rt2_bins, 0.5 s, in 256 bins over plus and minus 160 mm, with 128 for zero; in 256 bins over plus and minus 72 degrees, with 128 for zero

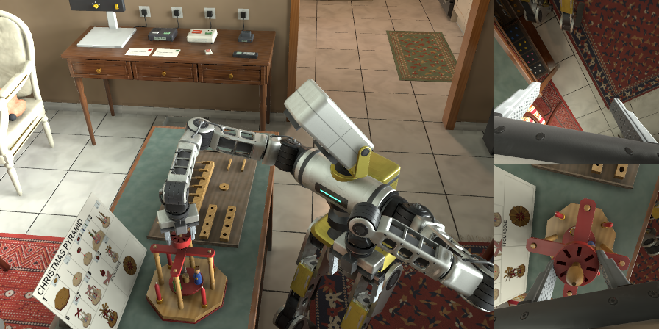R 462 -277 1045, -8 -15 -99, -89 45 0, 60. L 311 230 1150, 0 0 -100, 0 100 0, 110. Base. Camera 1022 627 2097, -54 -59 -60, -72 69 -2

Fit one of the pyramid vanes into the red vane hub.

0 128 128 127 128 128 128 82 128 128 128 128 128 128 0 128 128 128
